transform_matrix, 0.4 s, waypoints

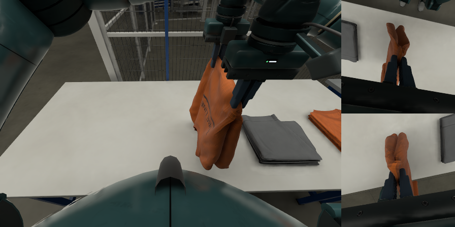R 528 -152 1206, 0 1 -100, -1 -100 -1, 8. L 324 -152 1221, 1 0 -100, 1 100 0, 6. Base. Head 0 48. Camera 108 0 1423, 67 0 -74, 0 -100 0
right matrix: 1.000 -0.011 0.005 0.528 -0.011 -1.000 0.007 -0.152 0.004 -0.008 -1.000 1.206; gripper: 0.008
left matrix: -1.000 0.011 0.005 0.324 0.011 1.000 0.003 -0.152 -0.005 0.003 -1.000 1.221; gripper: 0.006
base: 0.000 0.000 0.000
head: -0.002 0.839

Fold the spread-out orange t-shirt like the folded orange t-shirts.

right matrix: 1.000 -0.010 0.005 0.528 -0.010 -1.000 0.007 -0.152 0.004 -0.007 -1.000 1.173; gripper: 0.006
left matrix: -1.000 0.009 0.005 0.323 0.009 1.000 0.002 -0.152 -0.005 0.002 -1.000 1.187; gripper: 0.004
head: -0.003 0.839
